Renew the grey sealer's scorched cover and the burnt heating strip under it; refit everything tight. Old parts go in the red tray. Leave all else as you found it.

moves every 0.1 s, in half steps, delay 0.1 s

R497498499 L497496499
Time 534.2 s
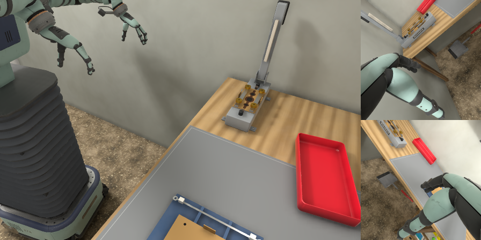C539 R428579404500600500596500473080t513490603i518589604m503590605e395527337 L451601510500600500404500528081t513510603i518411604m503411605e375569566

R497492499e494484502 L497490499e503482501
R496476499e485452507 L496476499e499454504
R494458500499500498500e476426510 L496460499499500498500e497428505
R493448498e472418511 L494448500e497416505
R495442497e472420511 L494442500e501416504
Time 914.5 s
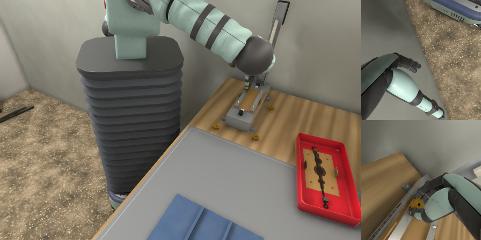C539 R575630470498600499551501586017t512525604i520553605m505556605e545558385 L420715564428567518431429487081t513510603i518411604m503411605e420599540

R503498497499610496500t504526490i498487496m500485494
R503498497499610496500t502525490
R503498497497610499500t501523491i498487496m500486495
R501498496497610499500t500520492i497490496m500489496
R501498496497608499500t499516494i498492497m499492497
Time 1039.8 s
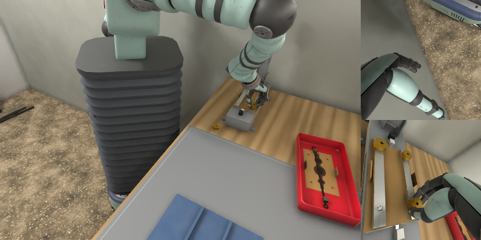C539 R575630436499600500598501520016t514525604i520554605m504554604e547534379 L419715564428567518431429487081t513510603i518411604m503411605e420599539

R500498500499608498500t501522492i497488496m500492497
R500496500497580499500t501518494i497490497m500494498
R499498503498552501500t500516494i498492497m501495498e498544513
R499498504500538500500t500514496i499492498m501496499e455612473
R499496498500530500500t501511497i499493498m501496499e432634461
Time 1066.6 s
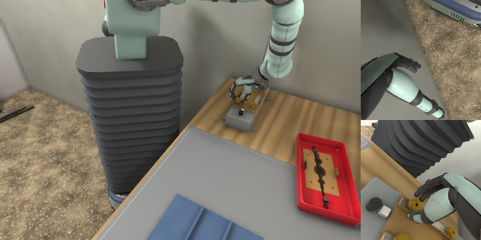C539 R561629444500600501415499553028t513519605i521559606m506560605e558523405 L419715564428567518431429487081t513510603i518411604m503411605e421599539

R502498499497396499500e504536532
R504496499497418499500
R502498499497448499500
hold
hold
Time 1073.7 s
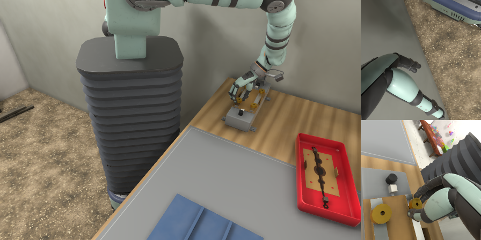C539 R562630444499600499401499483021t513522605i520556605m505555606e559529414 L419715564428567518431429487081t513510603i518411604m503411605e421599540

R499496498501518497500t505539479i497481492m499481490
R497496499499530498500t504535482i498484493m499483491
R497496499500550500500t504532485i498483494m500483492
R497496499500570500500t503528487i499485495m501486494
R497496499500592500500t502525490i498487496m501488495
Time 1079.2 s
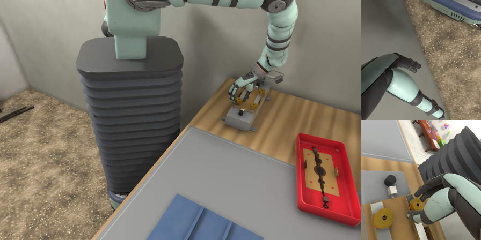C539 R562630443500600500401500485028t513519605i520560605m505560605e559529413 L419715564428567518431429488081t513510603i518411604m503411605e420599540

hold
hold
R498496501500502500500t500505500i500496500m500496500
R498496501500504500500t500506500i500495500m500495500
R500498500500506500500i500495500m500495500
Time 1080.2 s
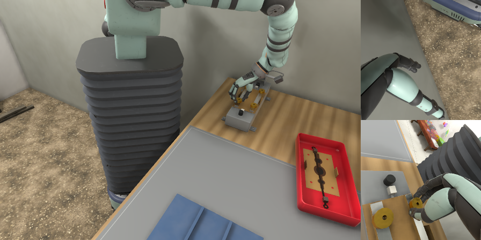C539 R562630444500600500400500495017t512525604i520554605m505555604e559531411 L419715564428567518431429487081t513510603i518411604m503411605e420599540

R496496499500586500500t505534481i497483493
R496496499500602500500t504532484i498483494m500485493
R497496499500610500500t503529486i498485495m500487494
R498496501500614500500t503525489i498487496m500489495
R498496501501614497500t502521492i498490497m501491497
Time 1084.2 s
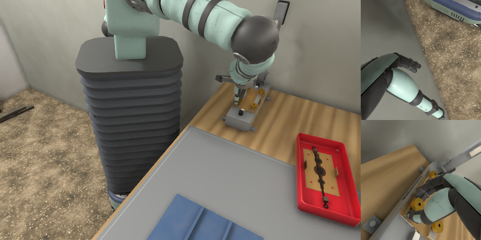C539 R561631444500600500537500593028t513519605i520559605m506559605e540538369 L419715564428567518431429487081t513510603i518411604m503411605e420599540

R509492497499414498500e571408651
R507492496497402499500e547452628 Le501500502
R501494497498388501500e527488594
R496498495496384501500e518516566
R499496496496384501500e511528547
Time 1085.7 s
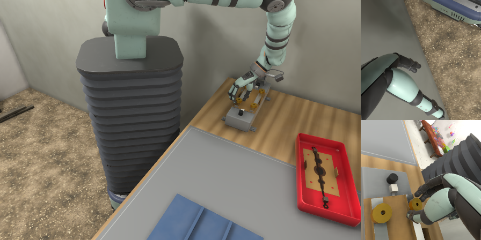C539 R562630444500600500402500481028t513519605i520560605m506559605e559529415 L419715564428567518431429487081t513510603i518411604m503411605e421599540

R498498501500504500500t499505500i500496500m500495500
R497498499500508500500t500505500i500496500
R499496498500510500500t500504500i500496500m500496500
R499496498499516498500t501510497i499497499m500496498
R497498499499526498500t503526489i498489496m499488494
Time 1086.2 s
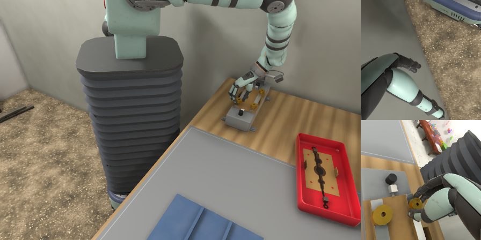C539 R562630444500600500401500486021t512522605i520556605m506556605e559530414 L419715564428567518431429487081t513510603i518411604m503411605e421599540

R497498499500544500500t506537481i497482493m499482491
R497496499500564500500
R497496499502586499500t506537480i498482493m499481491
R497496499502604499500t505535480m498483491
R497496499500612500500t504531484i498485494m498485493
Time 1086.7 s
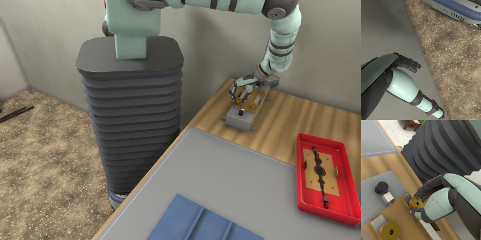C539 R562630444500600499407501536016t513526604i520554605m506554604e557530402 L420715564428567518431429487081t513510603i518411604m503411605e421599540

R497496499500614500500t503526488i497489496m499488495
R496496501502614499500t502522491i497490497m502490496
R497496503502614499500t502519493i497491497m502491497
R499496503502612499500t501517494i498492498
R499496503502612499500t501517494i498493498m500492497
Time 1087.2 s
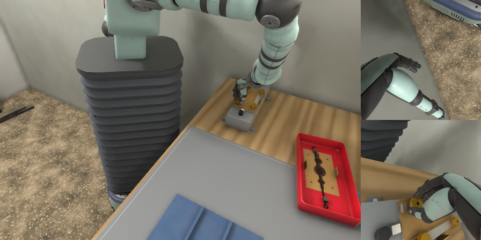C539 R562630444500600499486501599016t513525604i521554605m505555605e549528382 L419715564428567518431429487081t513510603i518411604m503411605e421599540

R501496502500614500500t501516495
R501496502500614500500i498494498
R500498500499612498500t502518494i498493498
R502498499497612499500t502520493e504558513
R502498499497612499500t502522492i498491497m500490496e513562532
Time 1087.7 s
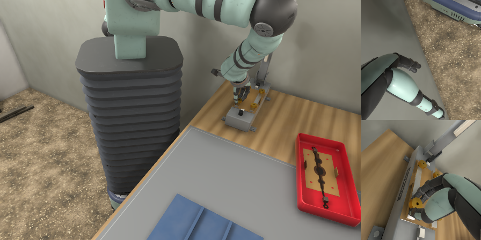C539 R561630444499600500587501550017t513525604i520555605m505554605e547536379 L419715564428567518431429487081t513510603i518411604m503411605e421599540

R502498499499612498500t502524490i498489496m500489495
R502498499499612498500t502525490e497592535
R501496502499606498500e466628520
R500496506499584498500t502526489m499489495e410684501
R499496504499560498500t503525490
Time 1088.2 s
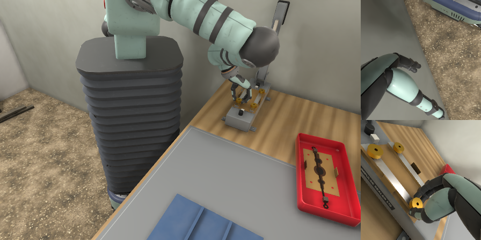C539 R561630444499600501591501459016t512525604i520554604m506555605e545557385 L419715564428567518431429488081t513510603i518411604m503411605e420599540

R501496496497546499500t506522491m499486494
R499498492497526499500e405594538
R498498494497508497500i499490497m500488495
Rt502522491m501490496
hold
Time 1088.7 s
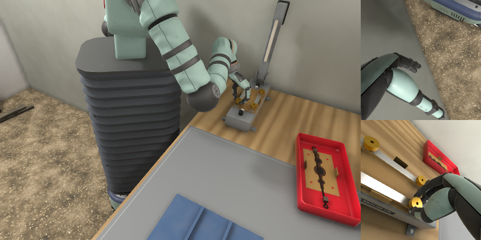C539 R561630444499600500572501430016t514525604i520555605m504554604e519592391 L419715565428567518431429488081t513510603i518411604m503411605e420599540

R501498497499498498500t500514495i498493498m500494497
R501498497500490500500t500504499i499499499m499498499
R501498497500478500500t499500500i500501500m499501500e513480475
R501496497500456500500t500499500i500502500m499502500
R501496497500432500500t499499500i500502500m500503500
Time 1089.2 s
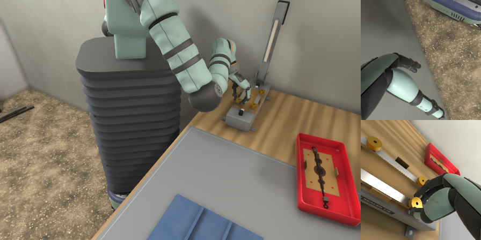C539 R561630444500600500577500436019t515523604i520555604m504554604e520590388 L419715564428567518431429488081t513510603i518411604m503411605e421599540

R502498499500406500500t499499500i500503500m500503500
R502498499500390500500t499498499m500502500
R500496500503382501500i500501500e522386425
R500496500503380501500i500499500
R500496500501382502500t500498500e519396462
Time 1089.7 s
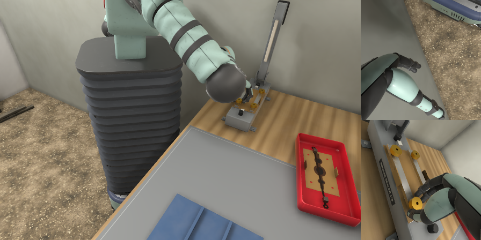C539 R562630444500600499599500517025t514521604i520559605m504558604e529565369 L419715564428567518431429487081t513510603i518411604m503411605e420599540

R500496500503384501500t499499501i500500501m501501501e537394490
R500496500503394501500t499499501
R501496502503404501500m501501501e573390554
R501496504504410499500i500501500
R506494500501414497500m500501500e594380644
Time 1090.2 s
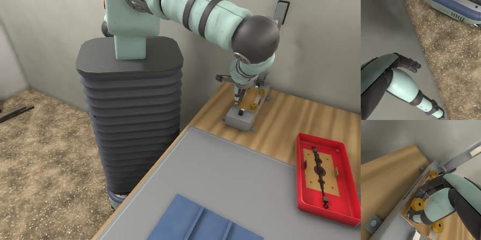C539 R561631444499600499537501593027t513519604i520559606m505559605e540538369 L419715564428567518431429487081t513510603i518411604m503411605e420599540

R509492495499412498500
R506492494498402501500e547452628
R503492497498390501500e527490592
R498496494498382501500e517516564
R498498494497380499500e511528545
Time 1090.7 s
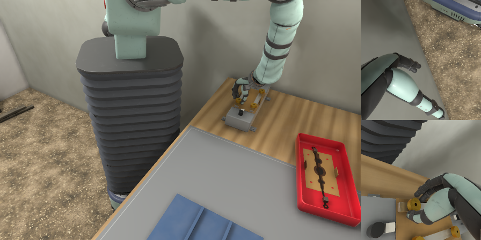C539 R562630445500600501452499588028t513519605i520560605m505559605e556521401 L419715564428567518431429488081t513510603i518411604m503411605e420599540

R498498494497382499500e508538537
R501496496497384499500e506536536
R501498496496400499500e504526537
R501498496496422499500
R501496497497454499500e502504525
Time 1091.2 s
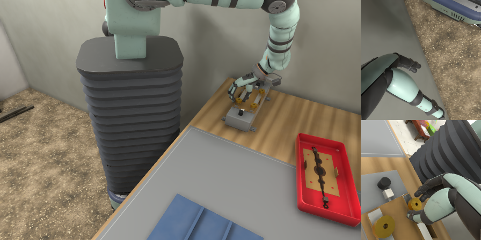C539 R561630444500600501400500502028t513519605i520560605m505560605e559529411 L419715564428567518431429487081t513510603i518411604m503411605e421599540

R501496497500482500500
R499498496500496500500
hold
R499496498
Rt500503500i500497500m500498500
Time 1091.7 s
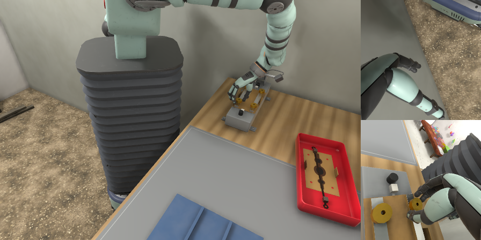C539 R562630444500600500402500481028t513519605i520559605m505559605e559530414 L419715564428567518431429487081t513510603i518411604m503411605e421599540

R500496500500502500500t500505500i500494500m500495500
R497496499500504500500t500505500
R497498499500506500500t500504499i499498499m500498499
R499498498500508500500t502522493i498490497m500491496
R499496498500516500500t505537481i497482492m499483491
R497496499500526500500t506541476i497479491m499480490
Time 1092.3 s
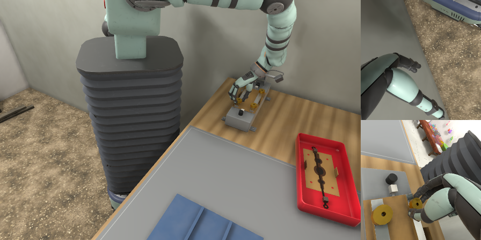C539 R562630444500600500401500485018t512524604i520555605m505555605e559530414 L419715564428567518431429487081t513510603i518411604m503411605e421599540

R497496499500542500500t506539477i497479491
R496496499500560500500t505536480i497480492m500482492
R496496499501584497500t505533483i497482493m500484493
R496496499501602497500t504528487i496486495m502487495
R496496499500610500500t503521492i496490497m504493497
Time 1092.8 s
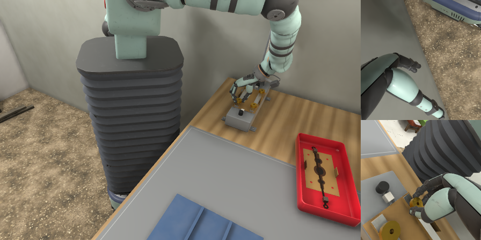C539 R562630444500600500406501534013t512526604i522553605m501552604e557531401 L419715564428567518431429487081t513510603i518411604m503411605e420599540

R496496499501614502500t502514495i496493498m503496498
R496498499502614499500t502510497i497494498m501497498
R498498501502614499500t502507498i498495498m501498499
R498496501502614499500
R501496502500614500500t502512497i498493498m500495499
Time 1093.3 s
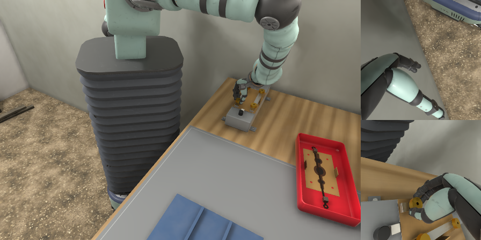C539 R562630444500600500484500599018t512524604i521554605m505555604e549529381 L419715564428567518431429487081t513510603i518411604m503411605e421599540

R501498502500612500500t503520493i498489497m500491497e494502489
R500498500499612498500t504530487i497485495m499486494
R500496500499612498500m499488495
R500496500499612498500t503529488e503558509
R502498499497612499500t503526489i498486495
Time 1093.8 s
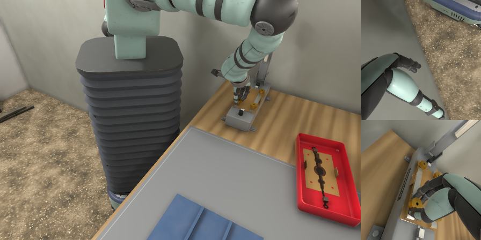C539 R561630444499600500579500561016t513525604i520554605m504553604e547533378 L419715564428567518431429487081t513510603i518411604m503411605e420599540

R502498499497612499500t502523491i499488496m501491496e514564542
R502498499499612498500t501519493i499490497m501493497e500584538
R501498502499608498500t500516494i499491497m501495498e468628519
R500496506499586498500t500514496i498493498m500495499e413682499
R500496506499560498500t502512497m500495499e358712509
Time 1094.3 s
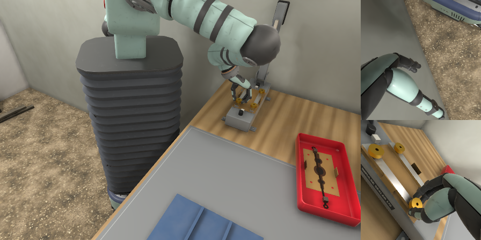C539 R562630444499600500592501461017t512524604i520554605m505554605e546556385 L419715564428567518431429487081t513510603i518411604m503411605e420599540

R501498496499548498500m500492497e342686540
R497500491497530499500t504511497i499494499m500490496e399604538
R496500493i499495499m500492497e463534515
hold
Rt498511497i499493498
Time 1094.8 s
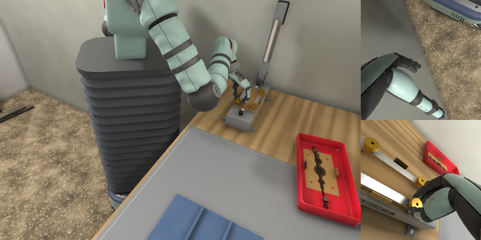C539 R562630444499600500572501431017t515525604i520554606m505555605e519592391 L419715565428567518431429488081t513510603i518411604m503411605e421599540

R499500496499498498500t499508498i499495499m500495499
R499500496499492498500t499503500i500499500m500499500
R499500496500480500500t500500499i500501500m500501500e511482475
R499500496500458500500t500499500i500502500m500502500
R499500496500434500500t499499500i499502500m500502500
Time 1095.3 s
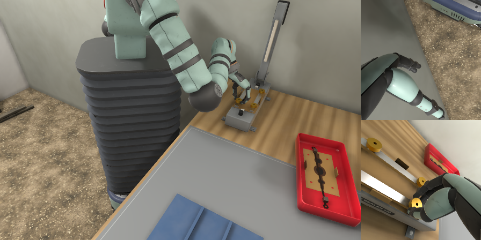C539 R562630444500600500577500436019t516523605i521555606m505556606e520590388 L419715564428567518431429488081t513510603i518411604m503411605e420599540

R501498497500410500500t499498500i499502500m500503500
R502498499501392502500t500497500i500503500m500503500
R502496499501382502500t500496500
R500496500500380500500t500498500i500503500e516390440
R500496500502380499500t499499500
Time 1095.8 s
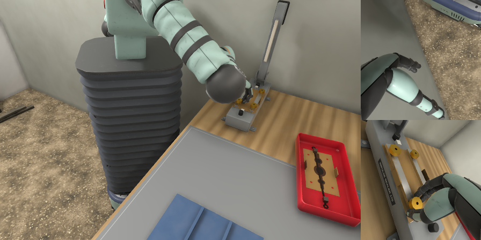C539 R562630444499600499599501515026t515520605i520559606m505560606e528566369 L419715564428567518431429487081t513510603i518411604m503411605e420599540

R500496500503382501500t498500500i500501500e533394485
R500496500503392501500
R503496501503404501500i500499499e571390550
R501496504504410501500t499500500
R506494500502412499500e595378639
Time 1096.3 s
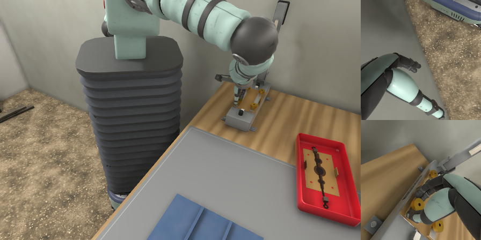C539 R561631444499600500539501592028t514519605i520560606m505559605e540539369 L419715564428567518431429487081t513510603i518411604m503411605e420599540

R511492494499412496500m500501500e576404652
R504492494497402499500e548444632
R501494497500390500500e530488596
R498496494498382501500e518512566
R497498492496380501500e512528549
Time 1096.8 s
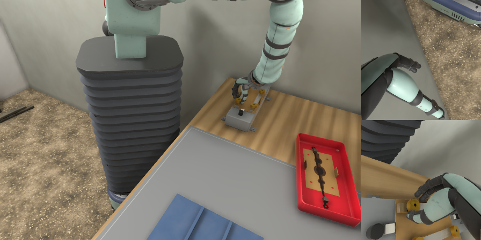C539 R562630445500600502453499589028t513518605i520559605m505560605e556521401 L420715564428567518431429487081t513510603i518411604m503411605e421599540

R500494494497382499500e509534539
R500498494497384499500e507540534
R503498495497398499500e505532534
R503496495497418499500
R501496496497448499500e502502531
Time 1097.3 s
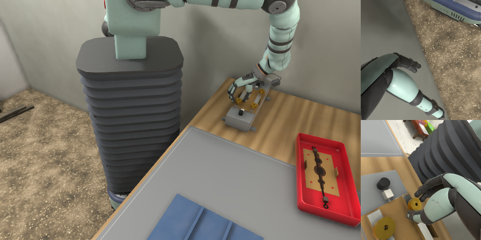C539 R561630444500600501400500504028t513519605i520559605m505560605e559529411 L419715564428567518431429487081t513510603i518411604m503411605e420599540

R499496498
hold
hold
hold
hold
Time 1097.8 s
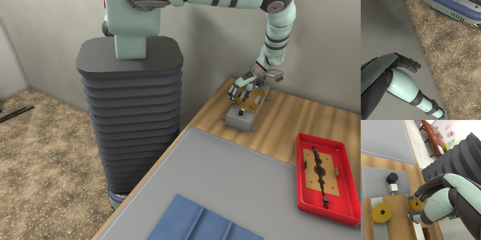C539 R562630444500600500402500481028t513519605i520559605m505560605e559530415 L419715564428567518431429487081t513510603i518411604m503411605e421599540

hold
R497496497
hold
R499498498
hold
Rt500502500m500498500
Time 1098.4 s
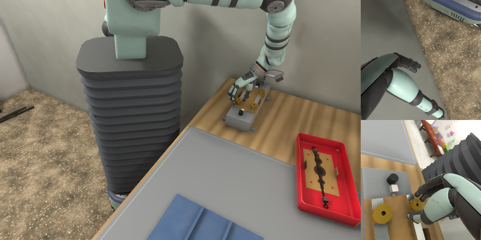C539 R562630444500600500402500481028t513519605i520559605m505560605e559529415 L419715564428567518431429487081t513510603i518411604m503411605e421599540

Rt500506500i500496500m500495500
R497496499500502500500m500495500
R497496499500506500500t500505500m500495500
R497498499500510500500t500505499m500498499
R497498499500516500500t502522492i499492497m500490495
R499496498500524500500t504534484i498485495m499484492
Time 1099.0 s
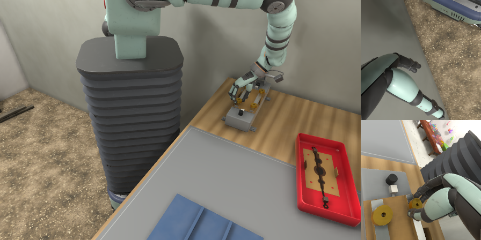C539 R562630444500600500401500485020t513522605i520556605m505555606e559530414 L419715564428567518431429487081t513510603i518411604m503411605e421599540

R497496499500538500500t504535482i498485494m499483491
R497496499500554500500t504534482m499482491
R496496501502576499500t503531484i497487495m499483492
R496496501502594499500t503528487i497489497m499485494
R498496501500602500500t502525489i498491497m499487495
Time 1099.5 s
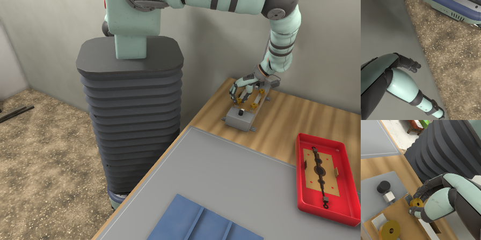C539 R562630443500600500405500530015t514526604i520553604m506555605e557531403 L420715564428567518431429487081t513510603i518411604m503411605e420599540

R498496501500606500500t500519493i499493498m500490496
R498496501500606500500t498511497i499497499m500494498
R501496502500604500500
R501496502501604497500m501493497
R502496499501606497500t500514496i499495499m500492497
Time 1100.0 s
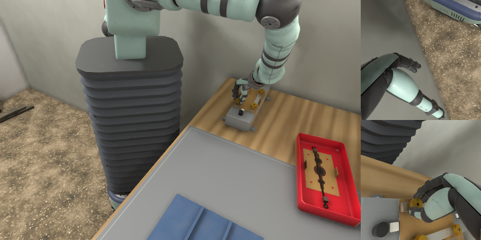C539 R561630444499600499473500596018t514525604i520555605m505555605e550529383 L419715564428567518431429487081t513510603i518411604m503411605e420599540

R502496499500606500500t500519493i499492498m500490496
R502498499499604498500t501521492i499491497m499488495
R504498499499604498500
R504496499499606498500t501522492i499490497m500486495
R503498497499606498500e503554509
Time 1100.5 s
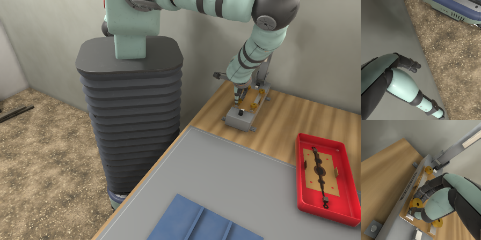C539 R561630444499600500566500575017t513525604i520554605m505556605e547530378 L419715564428567518431429487081t513510603i518411604m503411605e420599540

R503498497497604499500t503521492m500488495
R501498497497606499500t503513496i498494499m499492497e512562536
R501498497497604499500t504512497i498496499m499493498e503576535
R501498497497590499500t505512497e486588521
R499496498499572498500t507512497e476588510
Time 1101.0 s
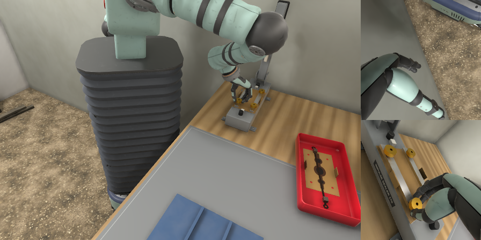C539 R562630444499600500599501485017t509525604i521554605m505554605e549547384 L419715564428567518431429488081t513510603i518411604m503411605e420599540

R499496498499544498500m500496498e479558507
Rt509509498i499496499m500497499
Rt509507499m501500500
hold
R503498503500502500500t507506499i499496499m500501500e498508501
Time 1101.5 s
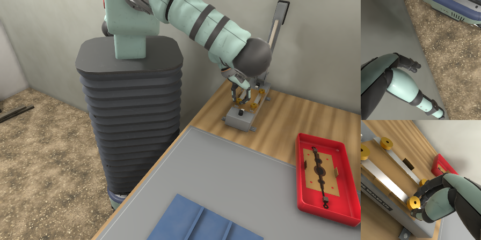C539 R561630443500600500588500452015t509525604i520555605m505551604e545559386 L419715564428567518431429487081t513510603i518411604m503411605e421599540

R501498510501516497500t507505499e453580492
R502496512501532497500t506505499i499497499e385666502
R503496503499542498500t504506498i499495498m500497499e348686536
R500500494497532499500t502510497i499493498m500491497e389616541
R498500494497512499500t502517494i499491497m500489496
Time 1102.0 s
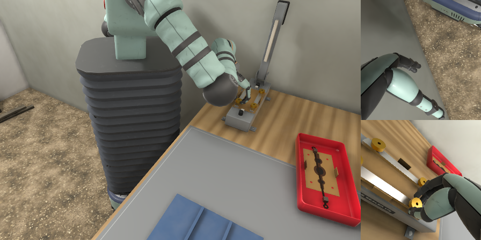C539 R562630444499600501576501435018t514524605i520555605m505556606e525587388 L419714564428567518431429487081t513510603i518411604m503411605e420599540

Rt502526490i498487496m500488495
Rt502528488i498486495m500487494
hold
Rt502527489i498487496m499488495
Rt501515495i498493498m499493497
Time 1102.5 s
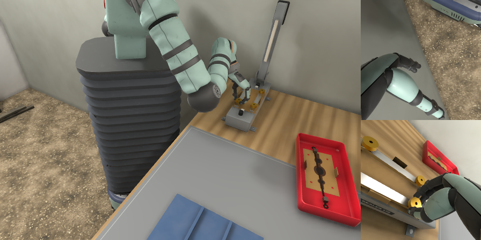C539 R561630444500600500572500431016t515525604i521554605m506553605e519592390 L419715564428567518431429487081t513510603i518411604m503411605e421599540

Rt500501500i499499500m500499500
Rt500499500i500501500m501501500
Rt500499500i500502500m501502500
Rt500499500i500502500m500502500
Rt500498500i500503500m500503500
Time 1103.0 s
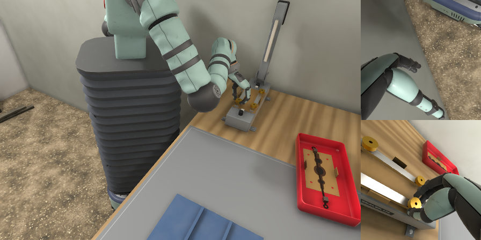C539 R561630444500600500572500431020t515522605i520556605m506555605e519591390 L419715564428567518431429487081t513510603i518411604m503411605e421599540

Rt499492500i500508500m500509500
Rt498485499i500513500m500514500
Rt498488500m500512500
hold
hold
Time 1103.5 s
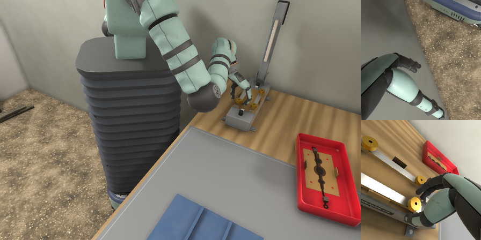C539 R561630443500600500572500431045t514510604i520568605m506568605e519591390 L419715564428567518431429487081t513510603i518411604m503411605e420599540

hold
R500488500e488512508
R501468502e461534528
R499450498500496500500e441546537
R499440485500486500500e448534521
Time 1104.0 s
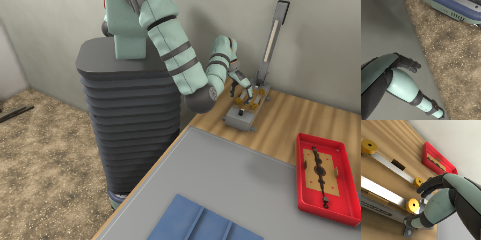C539 R562627444500600500572500431050t513508605i520570605m506570605e515595393 L419715564428567518431429487081t513510603i518411604m503411605e420599540

R501444470499472498500e479502475
R503456457499456498500e513456411
R506466448498444501500e530414370
R507470445500442500500e525390365
R505470446501442502500
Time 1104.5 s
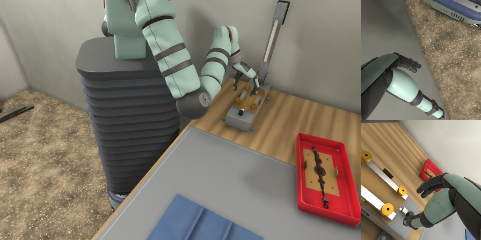C539 R562614435500600500590500457050t513508605i520570605m506570605e512589379 L419715564428567518431429487081t513510603i518411604m503411605e420599540

R504468448501440502500
R503468451500442500500
R503470453500446500500
R503472459502452499500
R503478470502464499500
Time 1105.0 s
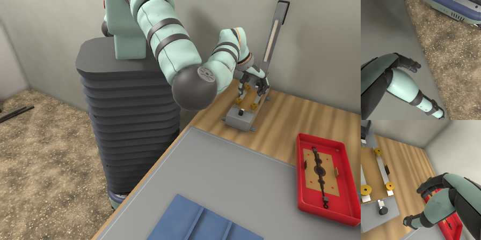C539 R563607421500600499600500510050t513508605i520570605m506570605e508559352 L419715564428567518431429487081t513510603i518411604m503411605e420599540

R503486482500478500500
hold
hold
hold
hold
